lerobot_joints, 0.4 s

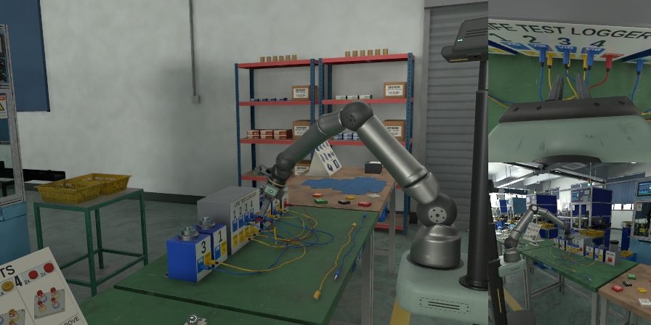R joints -3 34 -24 94 41 37 -53, 664 -122 134, 42 6 -91, 15 -99 0, 24. Torso joints 519. Base. Camera 52 1442 587, 40 -91 -15, -92 -40 -3
{"j1.pos": -3.3, "j2.pos": 34.4, "j3.pos": -24.5, "j4.pos": 94.2, "j5.pos": 40.9, "j6.pos": 36.5, "j7.pos": -52.7, "grip.pos": 22, "t1.pos": 519.4, "forward.pos": 0.0, "left.pos": 0.0, "turn_left.pos": 0.0}

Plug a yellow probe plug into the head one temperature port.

{"j1.pos": -3.3, "j2.pos": 25.3, "j3.pos": -16.2, "j4.pos": 108.5, "j5.pos": 41.4, "j6.pos": 32.7, "j7.pos": -67.5, "grip.pos": 22, "t1.pos": 519.3, "forward.pos": 0.0, "left.pos": 0.0, "turn_left.pos": 0.0}
